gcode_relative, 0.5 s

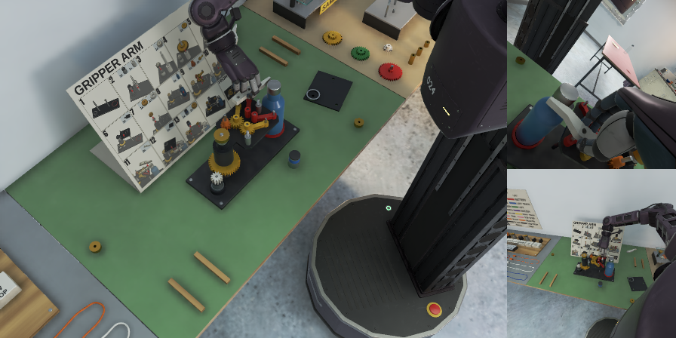R 414 -261 173, -5 9 -99, -50 86 11, 13, tips 12 25 104, 20 51 105, 5 51 105, -8 35 47, -18 35 43. Base. Camera 581 464 1022, -13 -51 -85, -97 24 0

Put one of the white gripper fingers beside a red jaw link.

G91 G1 X0.0 Y-0.4 Z-6.1 A-0.7 B-0.8 C-1.5 S0.4
